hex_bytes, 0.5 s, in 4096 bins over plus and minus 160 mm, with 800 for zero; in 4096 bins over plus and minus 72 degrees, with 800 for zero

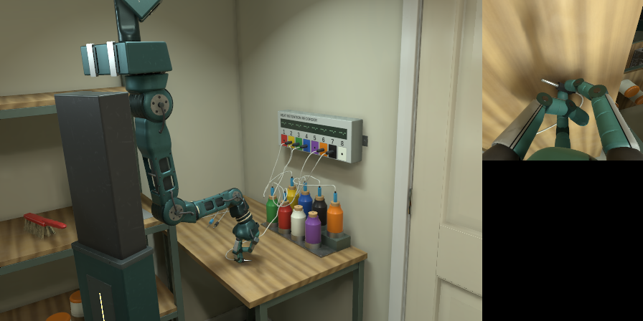R -33 739 1397, -18 98 2, -97 -18 16, 19, tips 0 29 106, 11 6 152, -10 6 152. Base. Camera 755, -1 25 97, 100 5 0

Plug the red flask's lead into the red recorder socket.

8088327F3BEE80980DE5F800800800800800800800800800800800800
